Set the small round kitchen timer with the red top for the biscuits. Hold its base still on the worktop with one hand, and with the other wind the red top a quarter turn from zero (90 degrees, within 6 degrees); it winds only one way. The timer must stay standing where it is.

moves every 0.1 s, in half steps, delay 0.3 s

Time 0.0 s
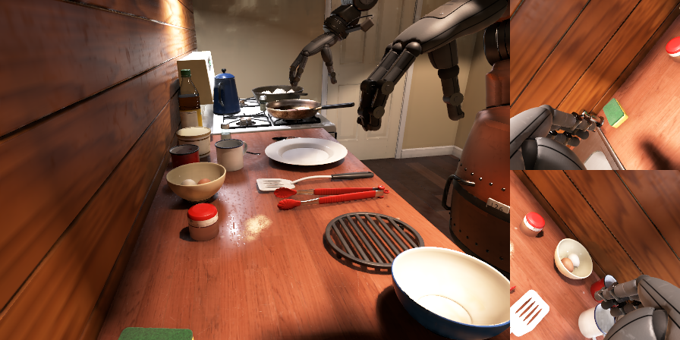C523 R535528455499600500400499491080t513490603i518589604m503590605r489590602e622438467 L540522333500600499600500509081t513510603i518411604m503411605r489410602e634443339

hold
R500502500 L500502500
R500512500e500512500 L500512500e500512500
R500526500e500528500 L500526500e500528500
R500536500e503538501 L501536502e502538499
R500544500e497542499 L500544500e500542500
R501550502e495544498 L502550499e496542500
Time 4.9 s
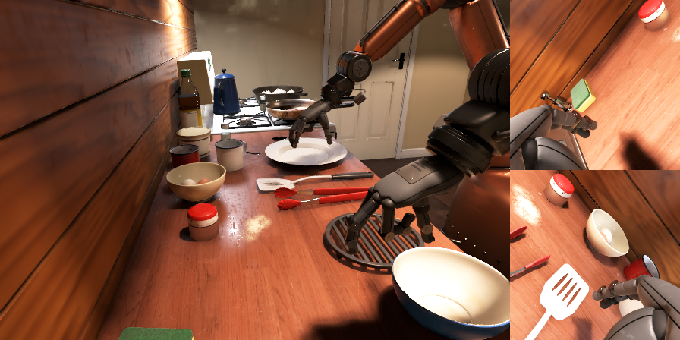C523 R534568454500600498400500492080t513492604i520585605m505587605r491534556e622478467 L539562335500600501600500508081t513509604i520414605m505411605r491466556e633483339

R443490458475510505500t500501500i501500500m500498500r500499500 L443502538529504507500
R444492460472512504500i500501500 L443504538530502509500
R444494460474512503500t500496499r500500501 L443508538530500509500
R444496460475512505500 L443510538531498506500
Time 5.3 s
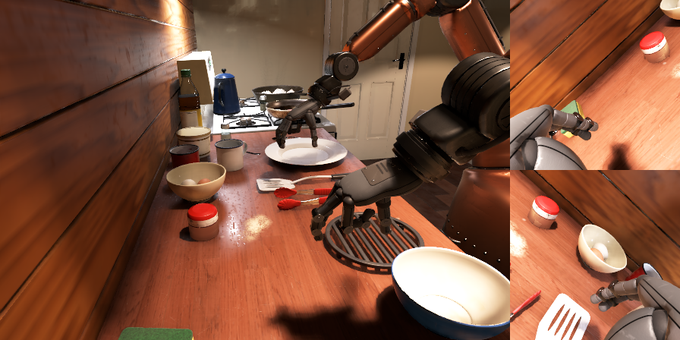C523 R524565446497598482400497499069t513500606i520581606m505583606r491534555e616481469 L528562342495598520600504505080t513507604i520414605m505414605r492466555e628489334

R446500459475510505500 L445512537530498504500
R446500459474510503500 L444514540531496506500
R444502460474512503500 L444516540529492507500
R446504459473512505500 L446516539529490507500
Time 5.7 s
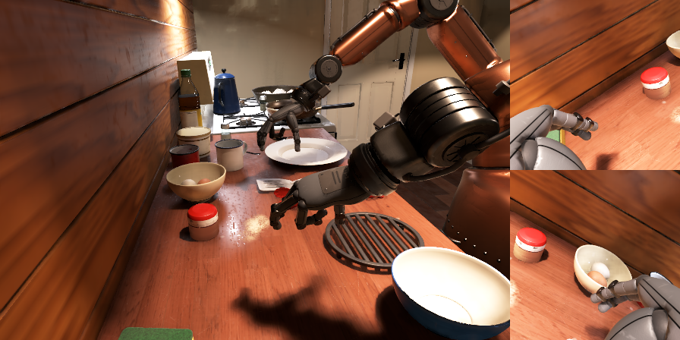C523 R511564436492593463400495508073t513497605i520582606m505582605r491534556e607488469 L515564351491590542600508506080t513507604i520414605m505414605r491466556e618500329

R446506459473512505500 L444518540531490506500
R444508460474512503500 L444522540531488506500
R445510457474510503500 L445524541529484507500
R446512459475510505500 L446526539529482507500
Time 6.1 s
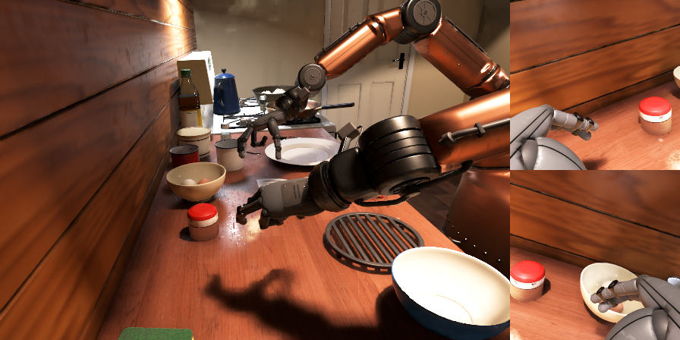C523 R498565427487583446402496518073t513497605i520582606m505582605r491534556e598496468 L502567360484578560599510514080t513507604i520414605m505414605r491466556e609512328

R447514461475512505500 L447528540529482507500
R448516460475512505500 L449528540529482507500
R453516464479510503500 L455526534524482507500
R461512471481508503500 L464524529520482507500
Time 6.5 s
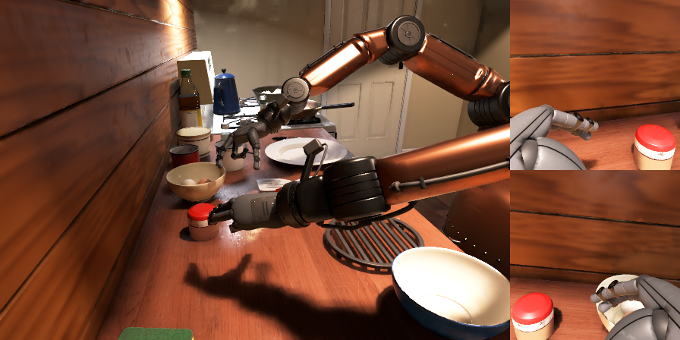C523 R486567417480571433404498526073t513497605i520582606m505582605r491534556e589508465 L489572370472562574596510528080t513507604i520414605m505414605r491466556e600526331

R471510477486506503500 L471518523515486506500
R482506487491504500500 L483512514511490503500
R493502492496502500500
L500500500
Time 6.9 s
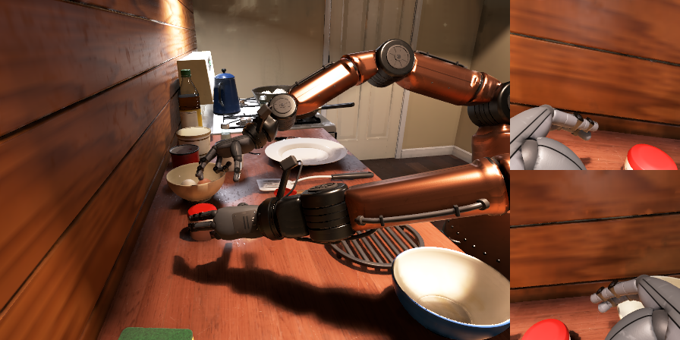C523 R476570409474559424406501533073t513497605i520582606m505582605r491534556e583521460 L479578377460547579591508541080t513507604i520414605m505414605r491466556e594540336

hold
hold
hold
hold
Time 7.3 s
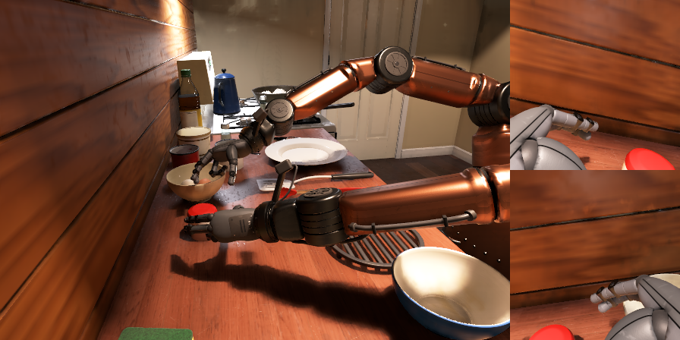C523 R474570408473557422406502534073t513497605i520582606m505582605r491534556e581525458 L477579378457544579589508545080t513507604i520414605m505414605r491466556e593545337

L501496502
hold
hold
hold
R497508490 L493516515
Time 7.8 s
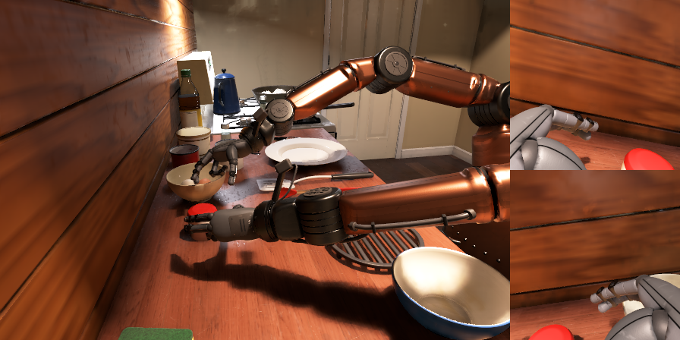C523 R474570408473557423406502534073t513497605i520582606m505582605r491534556e581525458 L477578379457544579589508545080t513507604i520414605m505414605r491466556e593544338

R491516480 L483534532
R489526472 L479542541
R488528470501500502500 L479540541
R490528469 L483534539
R489526472 L485528531
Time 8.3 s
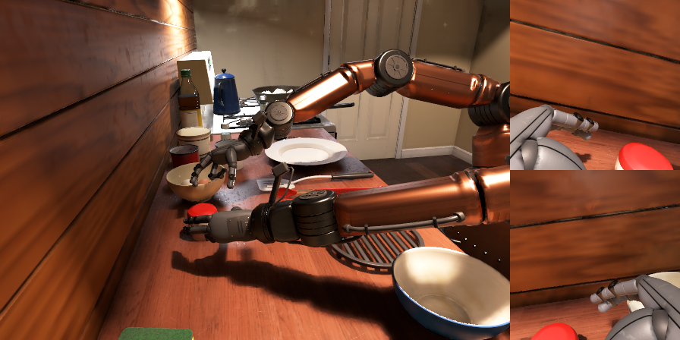C523 R473572406473557423406502534073t513497605i520582606m505582605r491534556e580527456 L476582382457544579589508544080t513507604i520414605m505414605r491466556e591548342

R491522475 L487520523
R493518479 L493512515
R496514484 L498504508
R498508488
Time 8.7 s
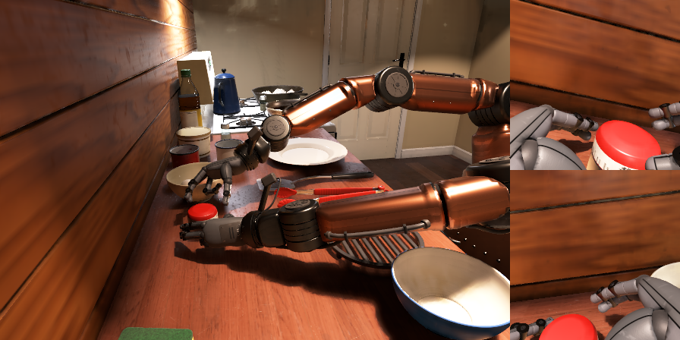C523 R471579399473557423406502534073t513497605i520582606m505582605r491534556e579536449 L471590390457544579589508544080t513507604i520414605m505414605r491466556e588556354

hold
hold
R501500502
hold
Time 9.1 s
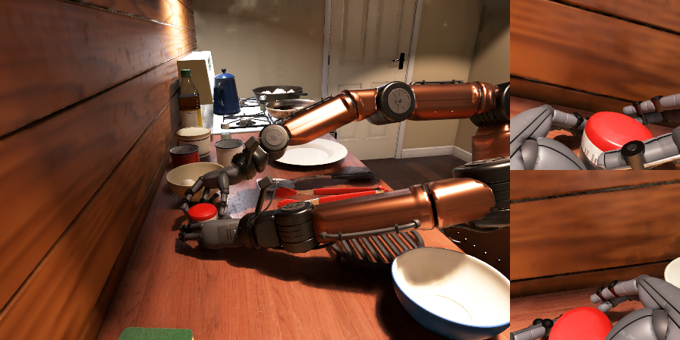C523 R469582395473557423406501534073t513497605i520582606m505582605r491534556e579543444 L470592392457544579589508544080t513507604i520414605m505414605r491466556e587559358

Lt500494500i500503500m500504500
hold
Li500503500m500504500
Lt500496500i500504500m500505500
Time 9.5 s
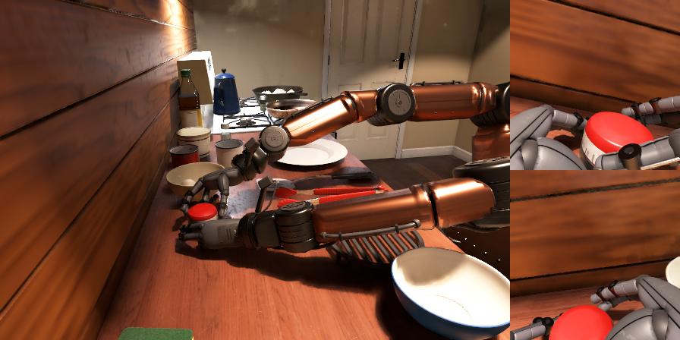C523 R469582395473557423406502534073t513497605i520582606m505582605r491534556e579543444 L470592392457544579589508544080t513507604i520414605m505414605r491466556e587559358

Lt500495500
Lt500495500i500504500m500505500
Lt500495500i500503500m500505500
Lt500495500i500503500m500505500
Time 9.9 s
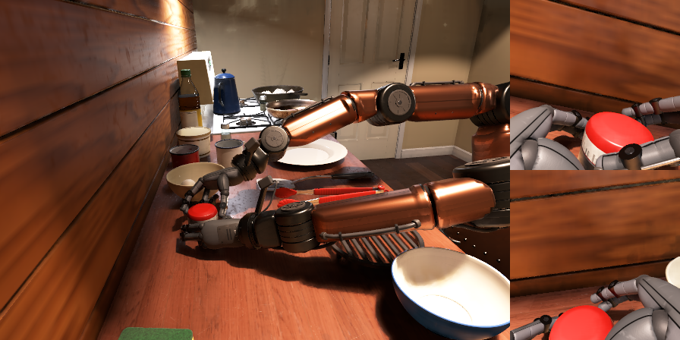C523 R469582395473557423406502534073t513497605i520582606m505582605r491534556e579543444 L470592392457544579589508545069t513500604i520419606m505420605r491466556e587559358

Lt499500500i500503500m500505500
Lt500501500i500503500m500500499
Lt500494500i500501500m500502499
Lt501482499i500504500m500506499r500500498
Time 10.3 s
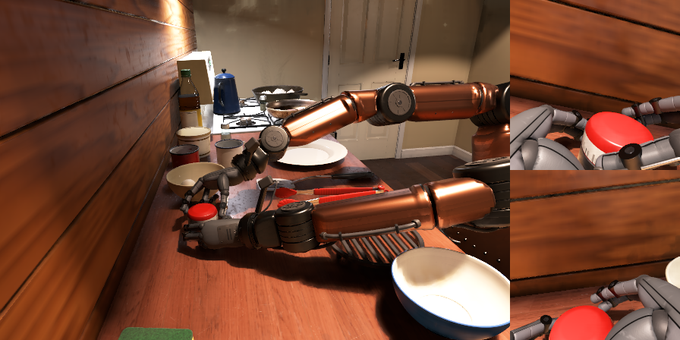C523 R469582395473557423406501534073t513497605i520582606m505582605r491534556e579543444 L470592392457544579589508544059t513496604i520423606m505425606r491466556e587559358

Lt501473497i500509500m500511499
Lt501473496i499512500m500513498r500500497
Lt501473496i499514500m500515498
L500500500r500500498
L500502500r500500498
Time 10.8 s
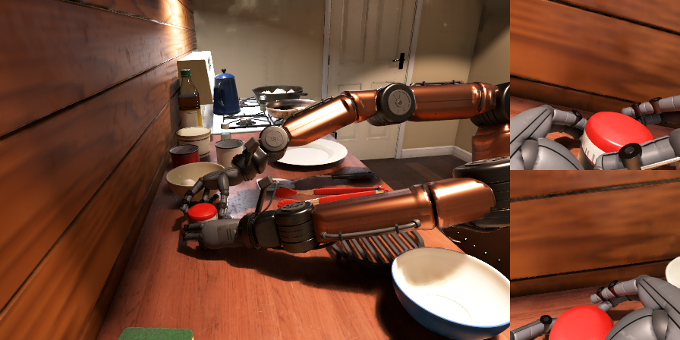C523 R469582395473557423406501534073t513497605i520582606m505582605r491534556e579543444 L470592392457544579589508544056t513493604i520424605m505426605r491466554e587559358

Lr500500498
hold
Lr500500498
hold
Rt500505500i500496500m500495500
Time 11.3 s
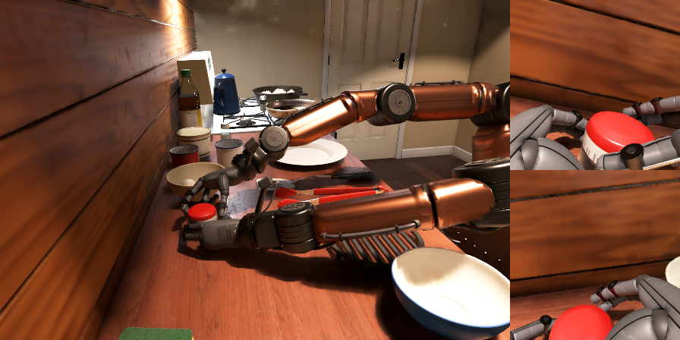C523 R469582395473557423406501534073t513497605i520582606m505582605r491534556e579543444 L470592392457544579589508545055t513493605i520425606m506426605r492466550e587559358

Lr500499498
Ri500496500m500495500
Rt500504500i500496500m500495500
Rt500504500i500496500m500495500
Rt500504500i500496500m501500500 Lr500499499
Rt500504500i500496500m500501500 L500502500
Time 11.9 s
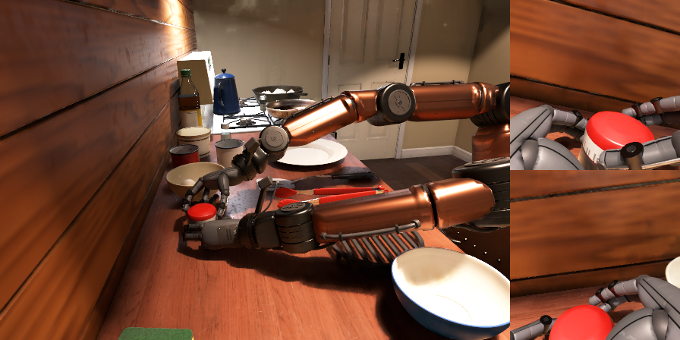C523 R469582395473557423406501534061t513503605i520576606m505576605r491534556e579543444 L470592392457544579589508545055t513493605i520425606m506426605r492465547e587559358

Rt500502500i501500500m500498500
Rt500508500i500497500m500494499r500500498
Rt500514499i499493500m500490499
Rt501517499i499491500m500490499r500500497
R501500497500508500500t501517499i499490500m500489499
R504500498500516500500r500500498
R504502498499520498500t501518499r500500498
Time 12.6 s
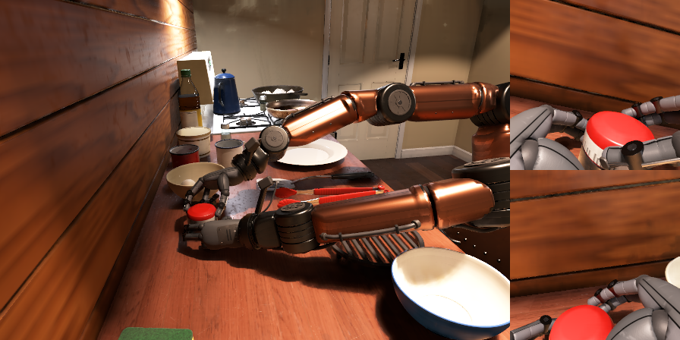C523 R469582395473557423406501534056t513506605i520574605m505576605r491534554e579543444 L470592392457544579589508544055t513494605i520425606m506427605r491464547e587559359

R504504498499524498500r500500498
R504504500502528499500
R504506500502528499500r500500498
R504504500500528500500
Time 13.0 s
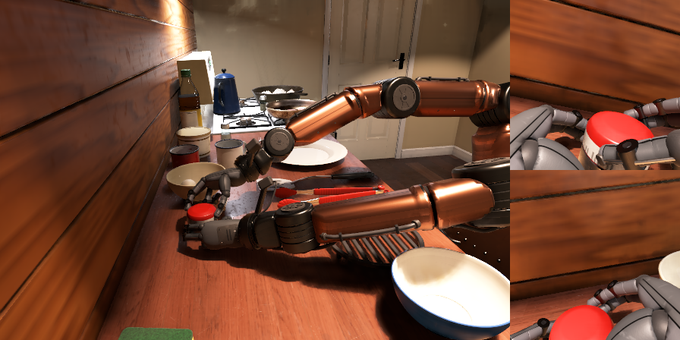C523 R470582395465557426410502543055t513506605i520574605m506575605r491534552e580538441 L470592392457544579589508544055t513494605i520425606m506427605r491464547e587559359

R503504501500530500500
R502502499502530499500i499492500r500501498
R502500499502528499500 L500502500
R502500499500522500500
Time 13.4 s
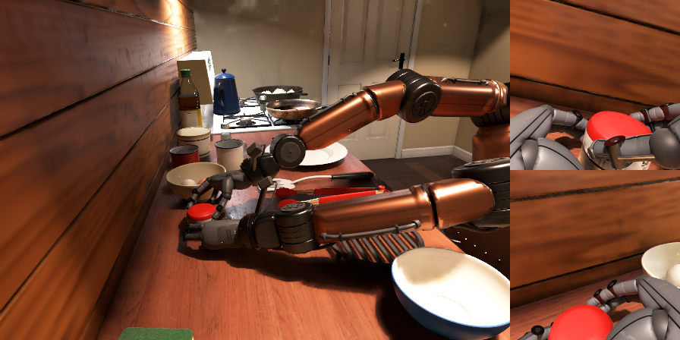C523 R470582395451557434420502561055t513506605i520573606m506575605r491534549e585535427 L470592392457544579589508544055t513494605i520425606m506427605r491464547e587559359

R502500499500516500500
R502500499500510500500t501519498r500501499
hold
hold
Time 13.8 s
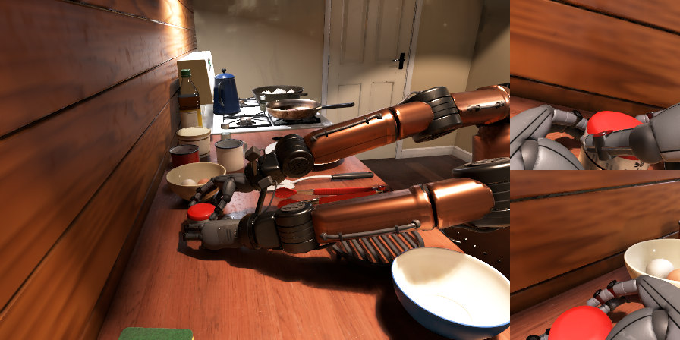C523 R470583395439557445434502575055t513505605i520572606m506574605r491535548e590544415 L470592392457544579589508544055t514494605i520425606m506427605r491464547e587559359

hold
Rt501510500i499496500m500495500
Rt500500501i500499500m500499500
Rt500498500i500502500m500502500
Rt500496500i500504500m500504500
Rt500493500i500509500m500508500r500499502
Rt500493500r500499504
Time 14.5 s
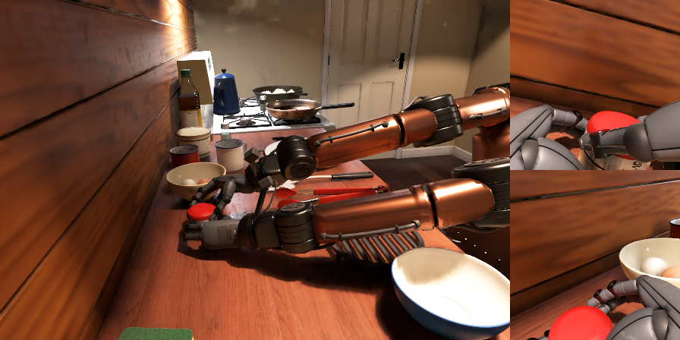C523 R470583395437557448437502578058t513503605i520573606m506575606r491536547e590546414 L470592392457544579589508544055t514494605i520425606m506427605r491464547e587559359

Rr500499504
Rt500499500r500499505
R498498501500494500500r500499505
R499494503500486500500
